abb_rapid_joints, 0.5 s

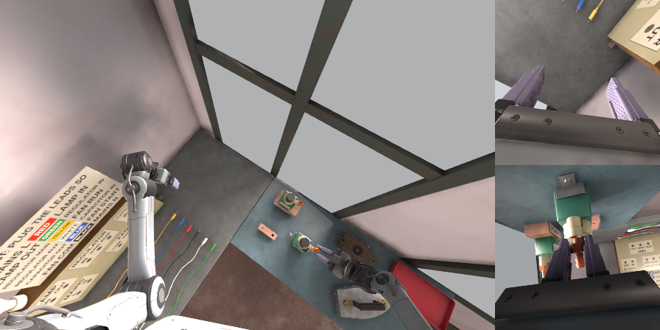R joints -11 40 -32 57 -36 29 -10, 239 -302 116, 34 70 -63, -90 44 0, 23. L joints -4 -1 19 104 2 -100 -21, 386 373 314, 0 0 -100, 0 100 0, 94. Torso joints 770. Base. Camera 215 9 1097, 36 6 -93, 16 -99 0
T_ROB_R: MoveAbsJ [-10.7,40.0,-31.8,57.1,-36.4,29.2,-10.2], vmax, fine, tool0;
T_ROB_R: g_MoveTo 23.4;
T_ROB_L: MoveAbsJ [-4.0,-1.1,19.4,103.8,1.8,-99.7,-21.2], vmax, fine, tool0;
T_ROB_L: g_MoveTo 94.0;
Set_torso [770.1];
Set_base [0.0,0.0,0.0];

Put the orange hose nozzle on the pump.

T_ROB_R: MoveAbsJ [-9.1,39.1,-33.1,54.3,-36.5,30.3,-10.9], vmax, fine, tool0;
T_ROB_R: g_MoveTo 33.4;
Set_base [0.1,0.0,0.0];
